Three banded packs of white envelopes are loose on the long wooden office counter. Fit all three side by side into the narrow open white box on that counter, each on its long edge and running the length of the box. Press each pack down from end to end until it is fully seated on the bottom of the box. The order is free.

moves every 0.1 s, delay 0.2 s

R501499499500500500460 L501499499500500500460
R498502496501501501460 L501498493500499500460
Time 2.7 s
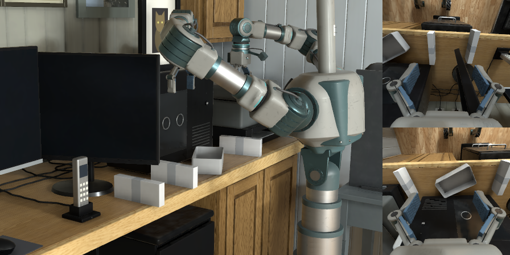C511 R543574800500600499447499415096e614534834 L491566723499600500447500415096e493527644

R493508492502503502460 L501497484500498500460
R486516485503506503462 L501495471500497500464
R479524478505509505500 L500494459500495500500
R475529474506510506500 L500493452500494500500e508511460
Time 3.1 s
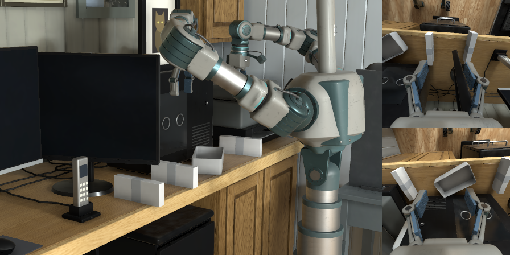C511 R540577798498600501444500417061e613533834 L491566719499600500449500414058e494528641

R474530473506511506500 L500493449500494500500e511513459
R474531473506511506500 L501493449500494500500e511516461
R473531473506511507500 L501493449499494500500e511519463
R473531473506511507500 L501492451499494500500e512519467
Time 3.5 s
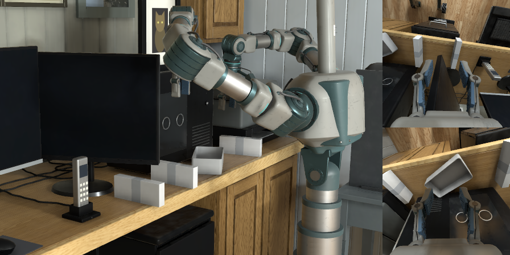C511 R529590788492599511432502427050e601532830 L491564698499600501456501410050e497532624

R474532474506511507500 L501493454499495500500
R475530476506510507500 L501494464499496500500
R477528478505509507500e463504472 L502495476499497499500e507508487
R483521483504508506500 L502496488e506500494
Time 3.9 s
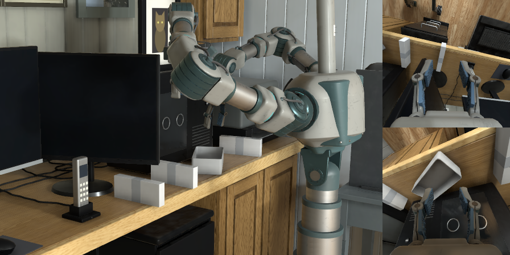C511 R518604776486596522421503439050e583532821 L491561678499600502464501407050e503542608

R489513489503505504500
R495506495501502503500
hold
hold
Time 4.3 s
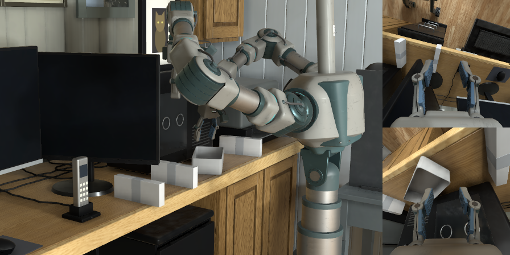C511 R510613769483594529415501447050e570533811 L491561673500600501465501406050e506544604

hold
R501499500500500500500 L502499500
R501499500
B498500500
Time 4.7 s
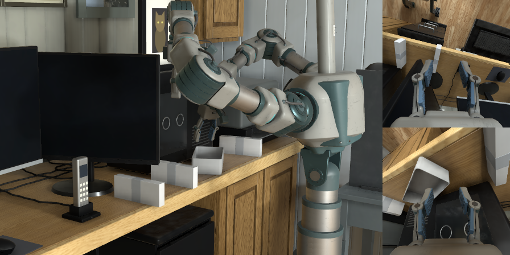C511 R510613769482594529415500447050e570533810 L491560673500600501465500406050e506544604

B489500500
B476500500
L506497498500500501500 B468500499
L507496497 B472500499
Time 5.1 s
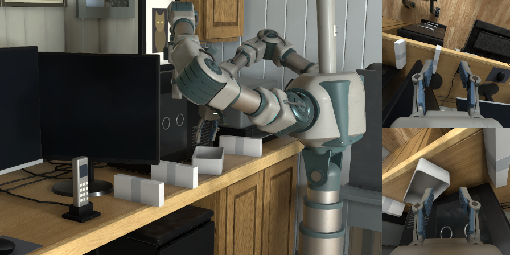C511 R512614768482594529415500447050e571534809 L493561672500600500465500406050e507544603

B485500500
B497504507
B503511521
B505520536
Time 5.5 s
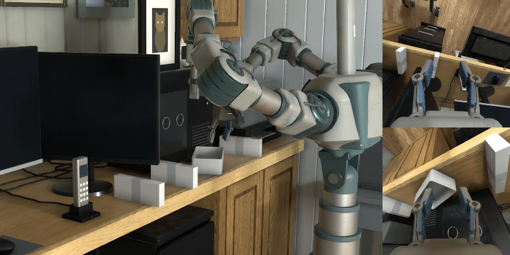C511 R522612761481594530415499447050e580533803 L504560665499600501466500406050e516544598

B505527549
B506533560
B506537568
B506537570
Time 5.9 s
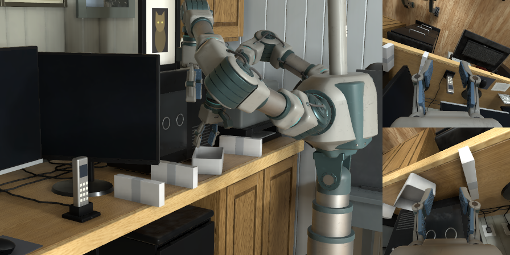C511 R508613744478594526422499437050e564534794 L501560647499600500477499403050e522544583

B506536569
B506533564
B505529556
B504522544
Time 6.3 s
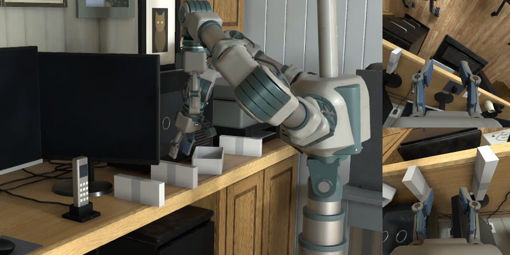C511 R489613706473594522437500423050e535534768 L503561609499600501498501400050e537544553

B503515530
B501507515
hold
hold
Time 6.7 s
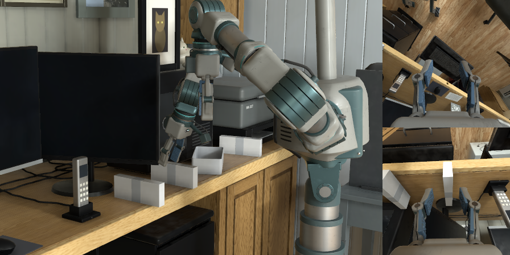C511 R483613685471594519446500416050e520533751 L508561590499600501510501400050e550543537

hold
hold
hold
hold
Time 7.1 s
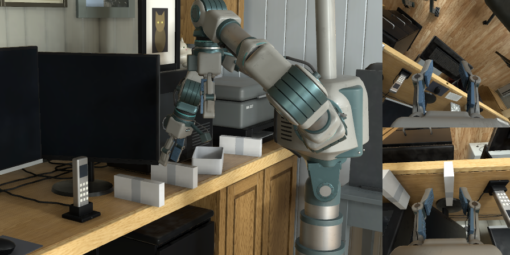C511 R484613687471594518446499416050e519533750 L509560593499600500510500400050e551543537

hold
hold
hold
R492499508 L492501508
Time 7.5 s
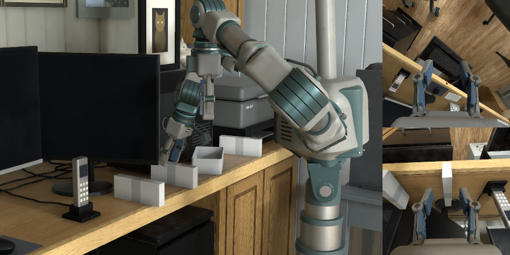C511 R484613685471594518446500416050e519534749 L509561591499600500510500400050e552544536

R483499514 L482504515
R480499516 L472507522
R482499514 L467508525500499501500
R490498508 L473507521500499501500e481488516
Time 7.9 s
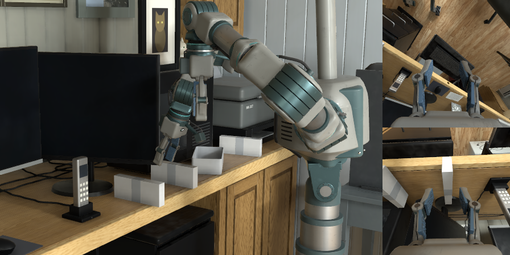C511 R479613689471594518446500416050e519535751 L503562595500600500510500400050e549542538

L482504514
L492501507
hold
hold
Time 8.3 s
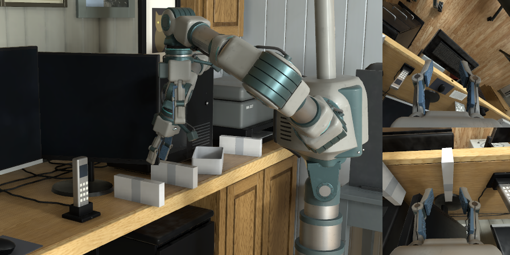C511 R474613692471594518446500416050e519536753 L492565603500600500511500401050e540537544

R501499501 L501498500
hold
hold
R502498501 L502497501
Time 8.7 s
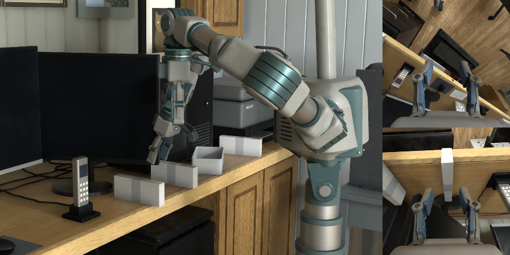C511 R475613692471594518446500416050e519536753 L491565602499600500511500401050e540537545

L503497501
L503497502
R501498501
L501498501
hold
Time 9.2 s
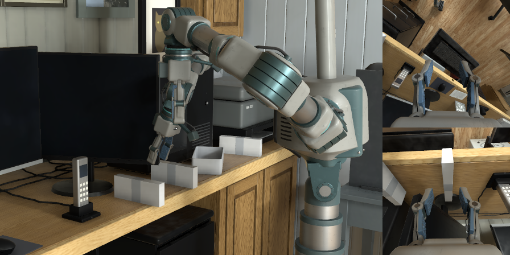C511 R475613692471594518446500416050e519536753 L492565603499600500511500401050e540537545

R499502502
R494510505
R488519507500499500500
R485524508e492516498
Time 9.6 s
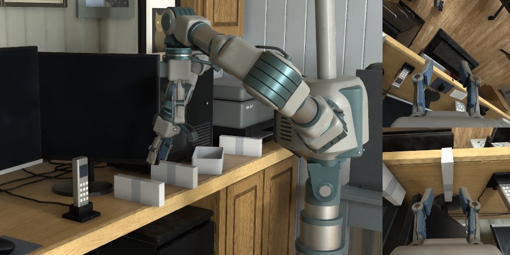C511 R474614692471594518446500416050e519536753 L492565603499600500511500401050e540537545

R486525507e492516497
R492522505e493515497
R498519503e495511497
R500517501
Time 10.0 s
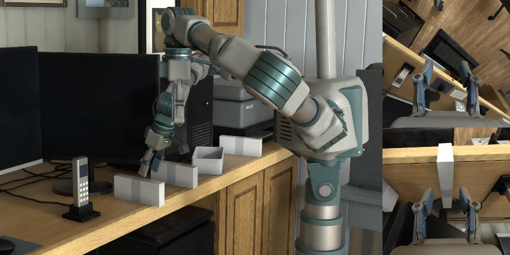C511 R468625695471594518447500415050e516542753 L492565603499600500511500401050e540536545

R501513501
R501506501
hold
hold
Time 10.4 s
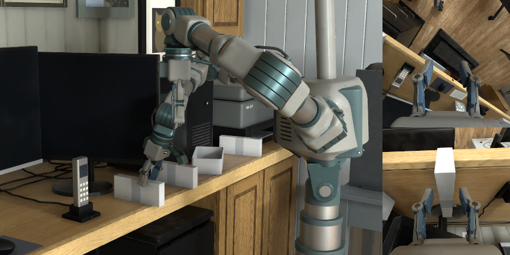C511 R467632695471594518447500415050e514547752 L492565603499600500511500401050e540537545

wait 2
R501498501500500500460
R501498501500500500460
R502499501500500500460
R502499501500500500466
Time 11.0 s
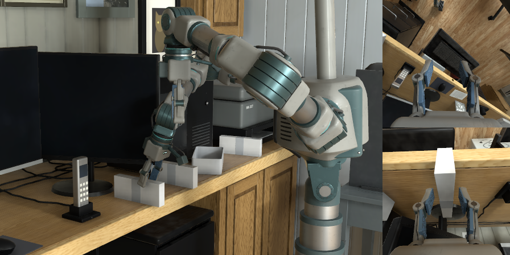C511 R467632695471594518447500415042e514547752 L492565603499600500511500401050e540537545

hold
hold
hold
hold
R505487498
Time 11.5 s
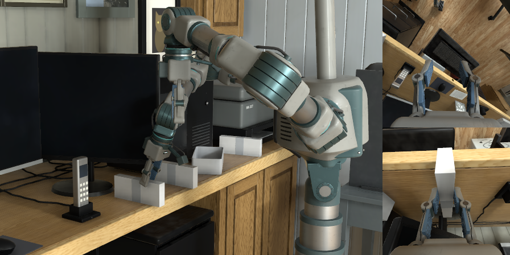C511 R467632695471594518447500415026e514547752 L492565603499600500511500401050e540537545

R509473496
R512461494
R515455492e510476499
R522456489e510475496
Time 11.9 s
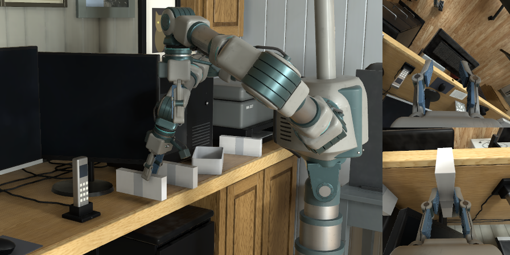C511 R469625694471594518447500415026e515544752 L492565603499600500511500401050e540537545

R530463486500501500500e510476494
R541477483500502500500
R549490483500503500500
R550497493500506500500
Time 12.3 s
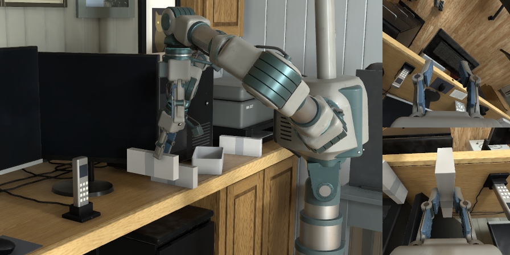C511 R480608689470594518446499416026e520533752 L492565603499600500511500401050e540536545

R547498508500509499500e508489502
R539499527500513499500e512490516
R530499542500517499500e516493529
R525499551499519499500
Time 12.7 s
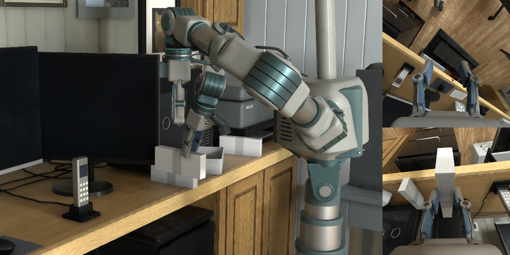C511 R500607688472594521438500421026e523527750 L492565602499600500511500401050e540537545

R523499554500519500500
R522499555501518500500
R520499555501518500500
R517499556501519499500e532509542
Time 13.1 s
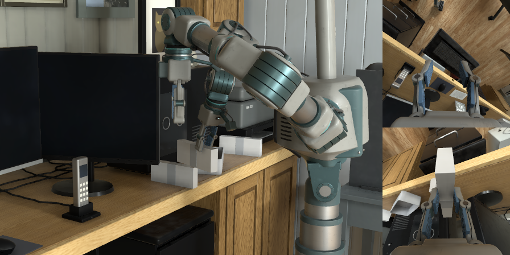C511 R511607710479594527419499441026e532525766 L492565603499600500511500401050e540536545

R513499556500519499500e536512542
R508499557501517500500e538518542
R504499558501515500500e539523539
R500499558501515500500e538526534
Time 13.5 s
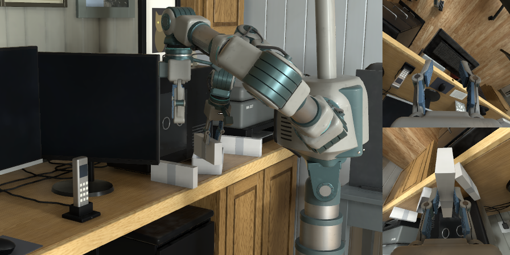C511 R517607734488594531406499465026e547530786 L492565603499600500511500401050e540537545

R496498557501514500500e534532530
R494499557501514500500e530536525
R493499557501514500500
R493499555502513500500
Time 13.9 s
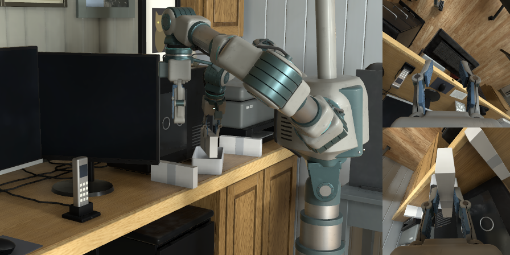C511 R515607758495594532401500485026e564542802 L492565603499600500511500401050e540537544

R493499551502512500500
R496499538501510500500
R498499525501506500500
R499498512502503500500
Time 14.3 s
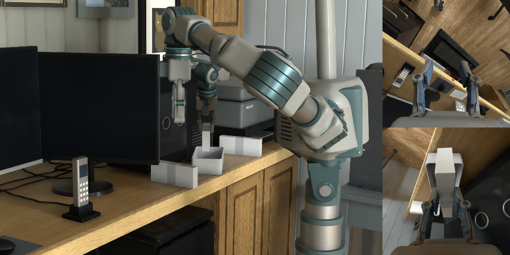C511 R512607781502594533400500504026e576554809 L492565603499600500511500401050e540537544

R500498503
hold
hold
hold
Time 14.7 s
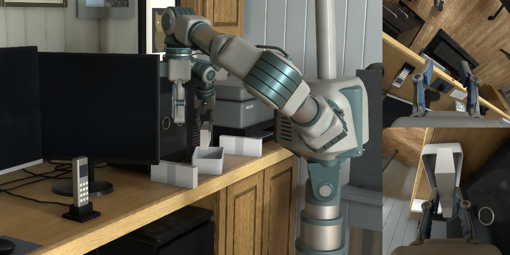C511 R511607786503594534400500508026e577556810 L492565603499600500511500401050e540537545

hold
hold
R501498498
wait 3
R498501510
R495505521
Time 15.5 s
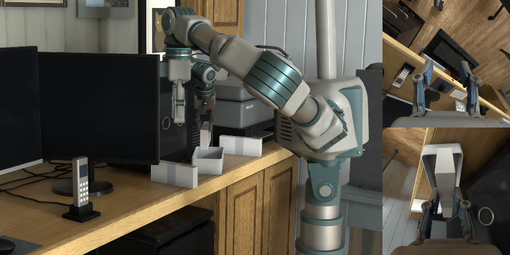C511 R511607785503594534400500508026e577556810 L492565603499600500511500401050e540537545

R494513524500499501500
R495519520e503514503
R497525512e499514502
R498528504
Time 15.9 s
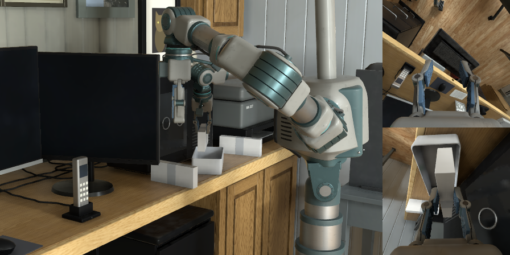C511 R509612793502594534400500507026e579559811 L492565603499600500511500401050e540537545

R497525500
R496521499e493507500
R495517499
R495514499
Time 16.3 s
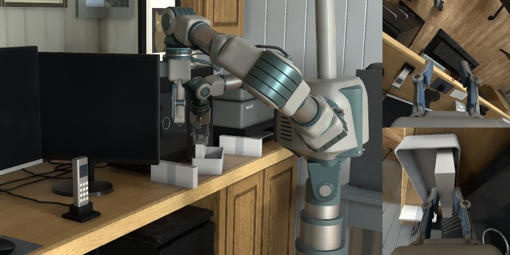C511 R507624796502594534400500507026e578563812 L492565603499600500511500401050e540537545

R496510499
R498509500
R500504499
R501500499
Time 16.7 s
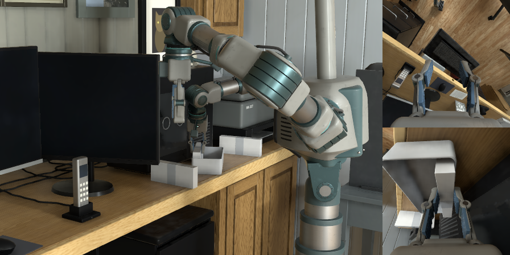C511 R505631796502594534400500507026e575565811 L492565603499600500511500401050e540537545

hold
hold
R501500499500500500510
R501500499500500500507
hold
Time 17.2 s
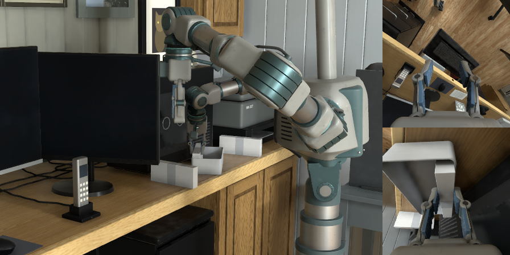C511 R504631796502594534400500507026e575565811 L492565603499600500511500401050e540537545

hold
R502495499
R502490500
R501484500
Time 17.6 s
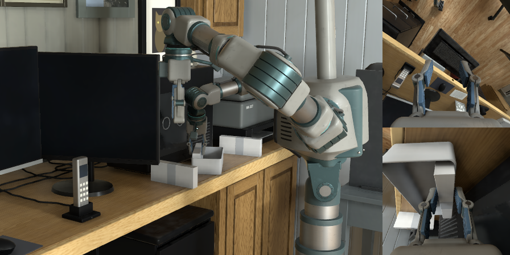C511 R504632796502594534400500507033e574565811 L492565603499600500511500401050e540537545

R501479499
R501476497500499500500
R502476493499497500500
R501480485499492499500
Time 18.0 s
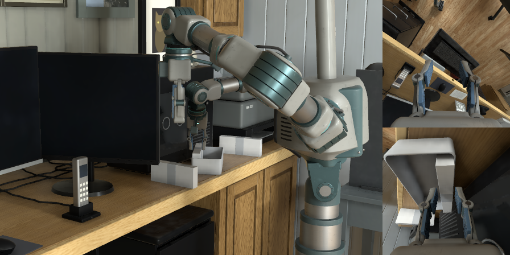C511 R505626796502594534400499507033e576564811 L492565603499600500511500401050e540537545

R498489477499486499500
R496495470498483499500
R495497468498482499500e487491496
R495497468498482499500e486489495
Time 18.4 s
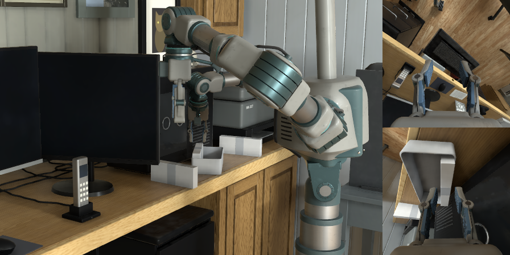C511 R504618790498594533400500495033e575563811 L492565603499600500511500401050e540537545

R496497468497482499500
R496497469497483498500
R496496469498482499500
R496497469498482499500
